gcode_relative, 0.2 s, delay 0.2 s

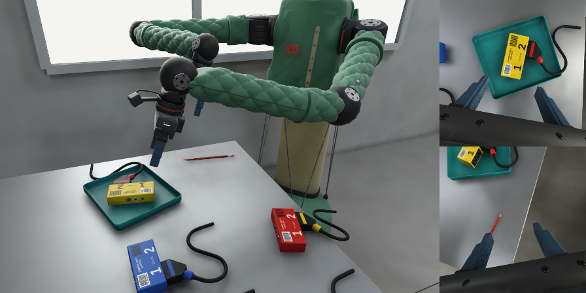R 750 -203 153, 41 -7 -91, -19 -98 -1, 70. L 1021 -123 138, 21 -26 -94, -78 -63 0, 80. Camera 1555 358 524, -78 -43 -46, -49 87 2

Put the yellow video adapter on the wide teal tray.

T1 G91 G1 X0.0 Y-0.1 Z0.0
T2 G91 G1 X0.4 Y1.0 Z0.1
